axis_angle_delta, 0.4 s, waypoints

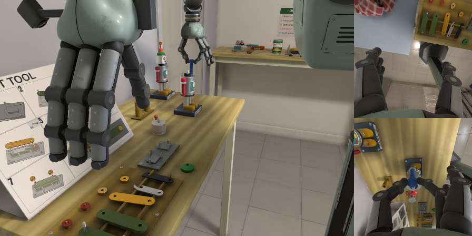R 469 -378 1061, 1 0 -100, -100 9 -1, 17, tips 0 -20 145, 23 78 145, 0 15 146, -23 77 145. L 356 431 1147, 0 0 -100, 0 -100 0, 126, tips 0 76 145, 23 -74 147, 0 -74 147, -23 -74 147. Base. Camera 202 685 1269, 28 -88 -39, -96 -30 -1

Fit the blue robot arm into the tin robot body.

right position: 0.0 0.0 -0.4; rotation: -0.59 0.75 0.30 0.1; gripper: 0.2; thumb: 0.0 1.0 -0.4; index: 0.0 0.0 0.0; middle: 0.0 -1.6 -0.6; ring: 0.0 0.0 0.0
left position: 0.0 0.0 0.0
base: 0.0 0.0 0.0
